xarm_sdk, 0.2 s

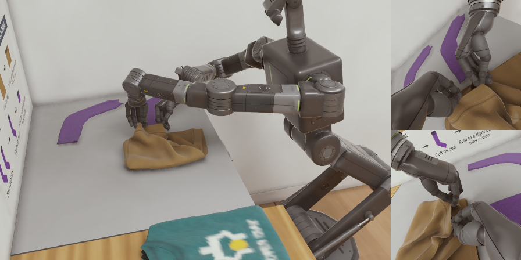R 496 -155 864, 20 78 -59, 90 -38 -20, 0, tips 18 62 116, 25 61 127, 7 48 123, -13 47 122, -27 49 109. L 579 -154 878, 1 17 -98, 7 98 17, 0, tips 16 -55 119, 24 -58 126, 4 -53 124, -13 -50 122, -27 -52 109. Base. Camera 799 1396 1746, -22 -84 -50, -96 29 -5
right.set_servo_cartesian([496.4, -155.1, 864.4, -160.9, -51.5, 51.9])
right.set_gripper_position(0)
right.move_thumb(17.5, 61.9, 115.9)
right.move_index(24.8, 60.8, 127.3)
right.move_middle(6.6, 48.3, 123.0)
right.move_ring(-12.5, 47.0, 121.5)
right.move_little(-27.4, 49.2, 109.4)
left.set_servo_cartesian([579.1, -153.9, 877.9, 169.9, 0.0, 176.2])
left.set_gripper_position(0)
left.move_thumb(16.3, -55.0, 118.6)
left.move_index(23.7, -58.3, 126.2)
left.move_middle(3.9, -53.1, 123.9)
left.move_ring(-12.8, -50.3, 121.5)
left.move_little(-27.5, -52.2, 109.4)
base.move(0.0, 0.0, 0.0)

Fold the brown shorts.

right.set_servo_cartesian([494.9, -157.5, 863.2, -160.9, -51.6, 52.3])
right.move_thumb(20.0, 81.3, 101.2)
right.move_index(18.9, 28.0, 111.9)
right.move_middle(5.2, 39.5, 118.2)
right.move_ring(-12.5, 46.9, 121.5)
right.move_little(-27.3, 49.1, 109.4)
left.set_servo_cartesian([581.4, -157.8, 875.5, 171.0, 0.7, 176.7])
left.move_thumb(20.7, -80.3, 99.8)
left.move_index(18.8, -30.8, 112.4)
left.move_middle(4.4, -43.5, 118.3)
left.move_ring(-12.8, -50.2, 121.5)
left.move_little(-27.4, -52.2, 109.4)
